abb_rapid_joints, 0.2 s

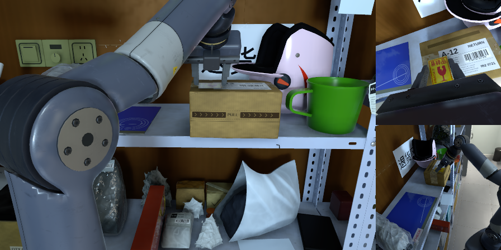R joints -14 8 51 19 85 -26, 481 177 1426, 47 45 -76, 70 -72 0, 52. Torso joints 529. Camera 1 -269 1541, 64 70 -33, 73 -68 -1
MoveAbsJ [-13.5,8.2,50.7,19.1,85.1,-26.0], vmax, fine, tool0;
g_MoveTo 52.0;
Set_torso [529.3];

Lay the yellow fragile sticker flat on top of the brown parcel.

MoveAbsJ [-13.5,8.0,51.8,19.1,84.4,-26.3], vmax, fine, tool0;
g_MoveTo 50.7;
